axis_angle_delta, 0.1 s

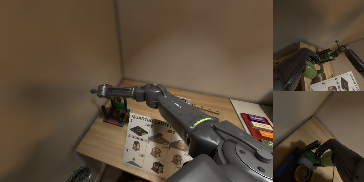R 625 -152 108, -8 -12 -99, 72 -70 2, 0, tips 15 40 124, 24 54 126, 6 54 125, -10 43 56, -22 42 51. L 273 100 151, 42 -90 8, -88 -39 26, 26, tips 15 -27 124, 21 -67 125, 4 -67 126, -12 -68 122, -27 -70 109. Base. Camera 97 -37 681, 67 -34 -67, -45 -89 0

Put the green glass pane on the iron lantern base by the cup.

right position: 0.1 0.1 -1.4; rotation: 0.25 -0.96 0.07 0.2; thumb: 0.1 1.4 -0.5; index: -0.2 -0.7 -0.3; middle: -0.1 -0.6 -0.3; ring: 0.0 -0.1 0.0; little: 0.0 0.0 0.0
left position: 0.0 0.0 0.0; gripper: 2.5; thumb: 0.0 0.0 0.0; index: 0.0 0.0 0.0; middle: 0.0 0.0 0.0; ring: 0.0 0.1 0.0; little: 0.0 0.0 0.0
